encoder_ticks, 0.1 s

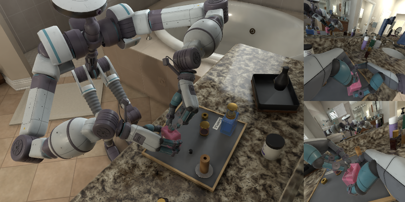R joints 89 38 -45 111 -118 57 -109, 781 24 59, -5 79 -61, 100 7 0, 67, tips 22 14 153, 30 101 154, 6 101 154. L joints 138 52 -96 113 74 -43 89, 779 39 124, 1 -67 -74, -100 -5 2, 0, tips 21 -44 153, 24 -72 155, 9 -55 80. Torso joints 293. Camera 1270 -264 809, -65 31 -69, 52 85 -10
3059,2476,1541,3307,708,2692,811,67,22,14,153,30,101,154,6,101,154,3622,2639,954,3334,2889,1563,3065,0,21,-44,153,24,-72,155,9,-55,80,293

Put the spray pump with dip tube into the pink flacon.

3058,2475,1541,3307,708,2692,810,52,22,33,151,30,89,154,6,95,153,3617,2640,953,3335,2884,1565,3067,0,22,-52,150,26,-64,152,9,-55,80,293
